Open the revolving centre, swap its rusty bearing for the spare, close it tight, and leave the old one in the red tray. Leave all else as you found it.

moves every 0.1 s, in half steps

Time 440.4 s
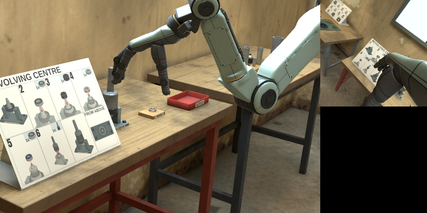C518 R494592581492600496406494534115t519487648i527625649m505626650r484626645e575602609

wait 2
Ri501500500m501500500r500488501
Ri502500500m502500500r500451492
Ri503500500m502500500r502430465
Rm502500500r503440438
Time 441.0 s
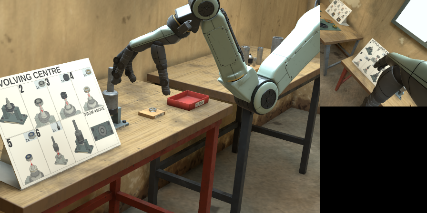C518 R494592581492600496406494534115t519487648i529625649m507626650r483577636e575602609

Rr504472444
hold
hold
R500500502i500499500
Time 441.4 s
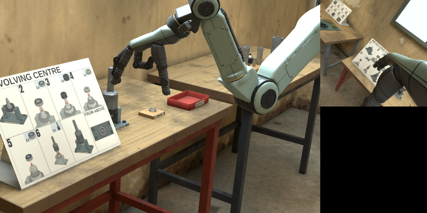C518 R494592581492600496406494534115t519487647i530625649m508626650r487549581e575602609

R497500515502502501500t500504501i500494501m500496500
R493502532503504505500t500507501i500491501m500493500
R491504556506508509500t500510501i500489500m500490500
R488506577509512510500t500510500i500489500m500489500
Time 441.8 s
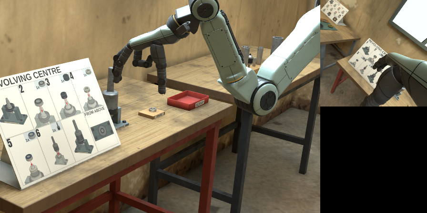C518 R493592588489599499407490536104t520494649i530615650m508619650r487549580e576604611

R485506590509512512500t500510500i500490500m500489500
R482506595512512514500t500510500i500490500m500489500
R482506597512514514500t500511500i500496500m500489500
R482508597512514514500t500505500i500496500m500495500
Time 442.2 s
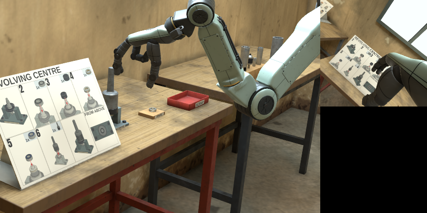C518 R489593609479598508413478544078t520507649i530603650m508605650r487549580e578610620

R482508597513514513500t500504500m500496500
R483506599514514515500m500499500
R482508597512514516500t500508500i500496500m500495500r500500497
R482508597512514514500t500501500i501499500m500499500r499500500
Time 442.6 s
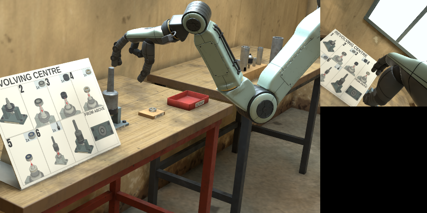C518 R484595631471594519421465550070t520512649i530601650m508601650r487549579e581616629

R482508597512514514500t500504500i500498500m500497500r500500499
R482508597512514516500t500498500i500501500m500502500r500500501
R482508595512514516500
R482508597512514516500r500500501
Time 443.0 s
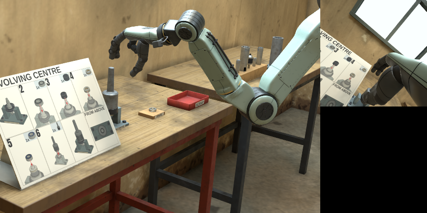C518 R480596653464588530431453554068t520513649i530600650m508600650r487549579e584620638

R482508597514514515500
R480508595512514516500t500499500
R483508591512512514500
R485508582511512512500
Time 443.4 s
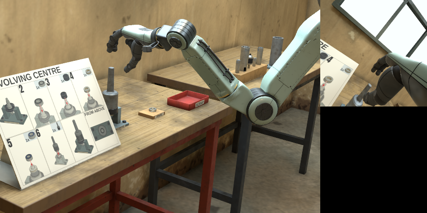C518 R475598675458581542442441556070t520512649i530600650m508601650r487549580e587623645

R488504561509510510500
R491502539506506507500
R496502517503502503500
hold
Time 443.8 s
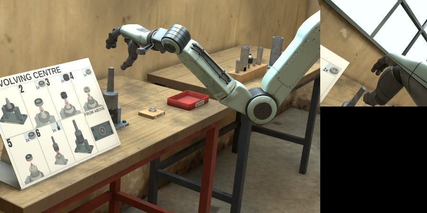C518 R473598684457577547448436556070t520512649i530600650m508601650r487549580e587623648

hold
hold
R495502505493506496500
R490506511483510490500
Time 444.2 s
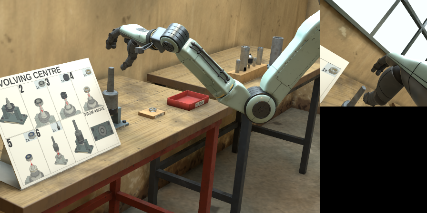C518 R473599685460579545448439560070t520512649i530600650m508601650r487549580e586623648

R485508514477514483500
R483510514475516481500
R483510516473518482500
R484512518473518480500
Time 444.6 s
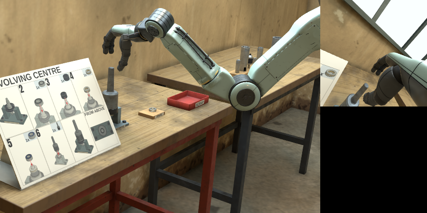C518 R470602688476592533450460577070t520512649i530600650m508601650r487549580e574614650

R483516516471516480500
R485524514471514480500
R489538513471510482500
R492550510471506482500
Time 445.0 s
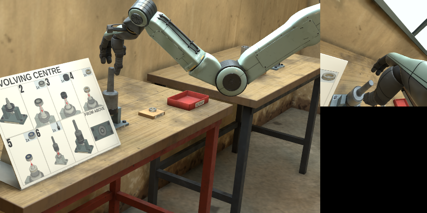C518 R468610690493599513453485587070t520512649i530600650m508601650r487549580e563604654

R496564509474502486500
R498574507479500489500
R499576502488500495500
R500570500t500502500i500499500m500498500
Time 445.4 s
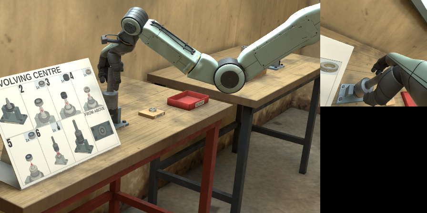C518 R467626691500600500454500589070t520512649i530600650m508601650r487549580e563603659

R501558498t500505500i500495500m500495500
R500542500
R500522500t500504500i500495500m500495500
Rt500504500i500495500m500495500
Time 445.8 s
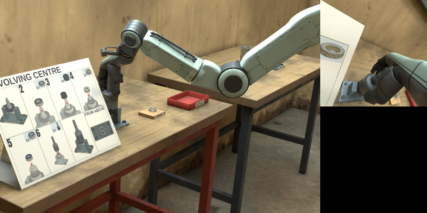C518 R468633691500600500454500589060t520516649i530595650m508596650r487549580e566606658

Rt500504500i500495500m500495500
Rt500504500i500495500m500495500
Rt500499500i500495500m500495500
Ri500494500m500495500
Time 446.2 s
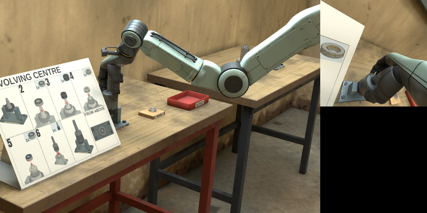C518 R468633691500600500453499589052t520518649i530589650m508589650r487549580e566606658

R500500500500498500500i500499500m500499500
R500500498500486500500t500510499i500496499m500497499r500500499
R501500496500468500500t501519497i499492498m500493497r500500496
R501500498500446500500t501525496i499488498m500489497
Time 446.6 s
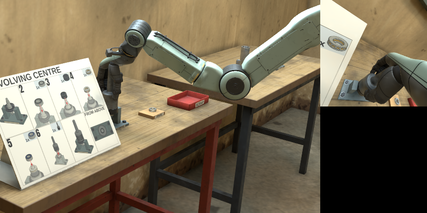C518 R467633690500600501443499582049t521520649i531589650m508588650r487549578e568608659

R500500500500430500500t499522496i499488498r500500496
R500498500498422500500t496522496i499486497m501488497r500500497
R500500498498422500500t494522495m501489497r500500497
R500500500498422500500r500500497
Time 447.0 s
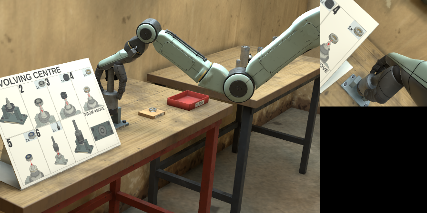C518 R467633690500600501406500533048t520521649i531588650m508588650r487549573e573612666

R502500500498424500500r500501497
R502500501498424500500
R503498503498424500500t501523496i499488498r500501497
R501498504498426499500
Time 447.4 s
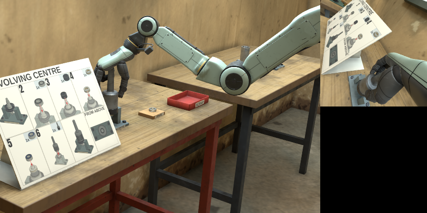C518 R467633690500600500403500476048t519521649i531587650m508588650r487550570e572609675

R500500502500426498500r500501497
R500500502500424500500
R501498504498428499500
R501498504498440499500
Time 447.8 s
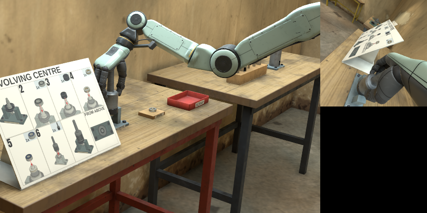C518 R467633690500600500426500433048t520521649i532587650m508588650r487551568e564597683

R500500502500448498500
R500500502500452498500
R501500504500456498500t499513498i499493499m500494498r500501500
R499500504500462500500t500501500i500499500m500499500r500501500
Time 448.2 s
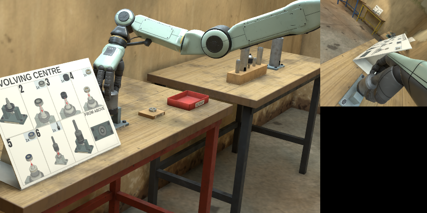C518 R467633690500600500459500409048t521520649i532588650m508588650r487551568e556582687

R499500502500480500500t500499500i500501500m500501500r500499500
R500500502501506498500t499499500r500499500
R500500502501528498500m500501500
R500500502500540500500t499499500i499500500m500501500
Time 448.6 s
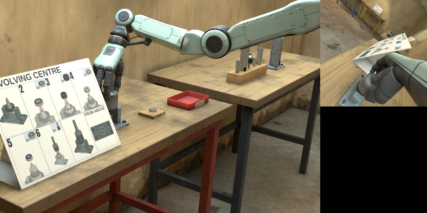C518 R467633690500600500452500412052t520518649i532589650m508590650r487550568e555582687

R502500501500546500500t500496500i500504500m500504500
R502500501500548500500t500493500i499509500m500507500r500499505
R502502500500548500500t499496500i499509499r500498507
R500502498500558500500t499500500i499504500m500503500r500498509
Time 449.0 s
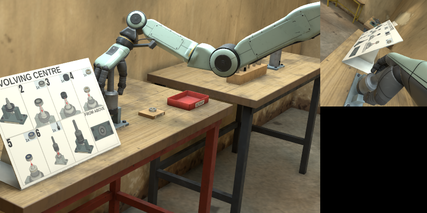C518 R468633691500600500423500436065t520513649i531598650m508597650r487549573e564596683

R500502498500570500500r500499507
R501500498500576500500i500498500
R502500500500576500500r500500503
R500502500500574500500
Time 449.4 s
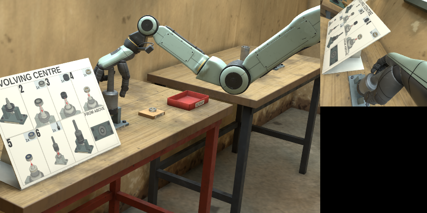C518 R468633690500600499401499489063t519515649i531597650m508597650r487548579e572608675

R498502500502574500500
R498502499502576500500
R500500498502574500500
R501500498501576498500
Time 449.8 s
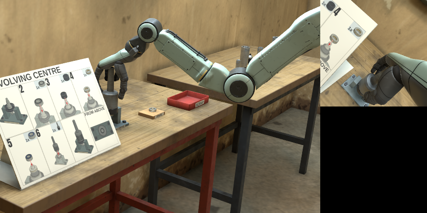C518 R468633690499600499410500545062t519515649i531597650m508597650r487548580e574612667

R500502498501576498500
R498502499501576498500t500501500i500499500m500498500
R500500498501578498500t500505500i500495500m500495500
R500500500503578497500m500495500
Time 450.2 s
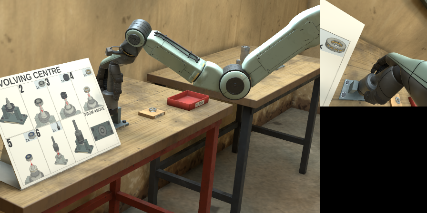C518 R468633690499600499451500587057t520517649i531594650m508594650r487548580e568608660

R500500500503572497500t500505500i500495500m500495500
R500498498501554498500t500504500i500495500m500495500
R500498498501530498500t500499500i500495500m500495500
R500500500501500498500i500499500m500499500
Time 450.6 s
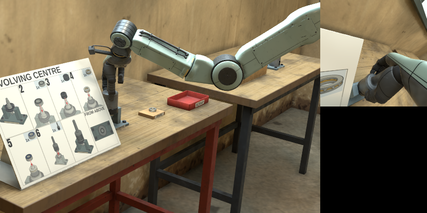C518 R467633690499600500482500598052t519519649i531589650m508590650r487548580e560600656

R502500500500472498500t501507499i499498500m500497499r500500499
R502500500500446500500t501517498i499494499m500493498r500500497
R500500498500428500500t502525495i499489498m499489496r500500496
R500500500500422500500t501523496m499488497r500500496
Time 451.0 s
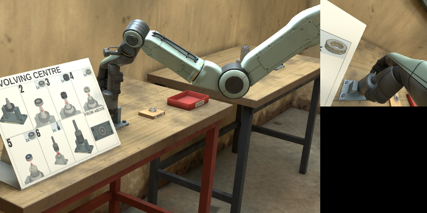C518 R468633690500600500442500581048t520522649i531589650m508589650r487548577e567607659

R500500500500422500500t501523495i499487497m500486496r500500496
R500500500498422500500r500500497
R500500500498424500500r500500497
R500498500498424500500m500487497r500501497
